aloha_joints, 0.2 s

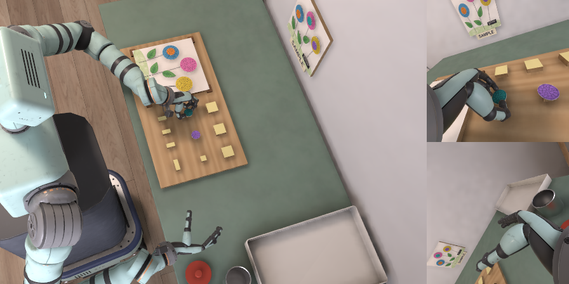R joints -27 25 16 137 56 -33 105, 370 -328 201, 73 68 5, 64 -67 -38, 81, tips 13 -10 103, 18 89 104, 3 90 105. L joints 41 34 -58 104 33 -82 126, 493 64 29, 15 -40 -91, -94 -35 0, 15, tips 14 -19 90, 14 -57 92, 5 -37 59. Torso joints 279. Base. Camera 181 -541 1465, 22 31 -92, 92 -39 9
[0.713, 0.602, -1.015, 1.818, 0.577, -1.436, 2.200, 0.18, 0.014, -0.019, 0.090, 0.014, -0.057, 0.092, 0.005, -0.037, 0.059, -0.475, 0.436, 0.284, 2.388, 0.983, -0.582, 1.826, 1.00, 0.013, -0.010, 0.103, 0.018, 0.089, 0.104, 0.003, 0.090, 0.105, 0.279, 0.000, 0.000, 0.000]

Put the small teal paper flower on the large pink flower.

[0.720, 0.606, -1.017, 1.826, 0.587, -1.445, 2.207, 0.16, 0.014, -0.020, 0.090, 0.015, -0.055, 0.091, 0.005, -0.037, 0.059, -0.475, 0.436, 0.284, 2.388, 0.983, -0.582, 1.826, 1.00, 0.013, -0.010, 0.103, 0.018, 0.089, 0.104, 0.003, 0.090, 0.105, 0.279, 0.000, 0.000, 0.000]
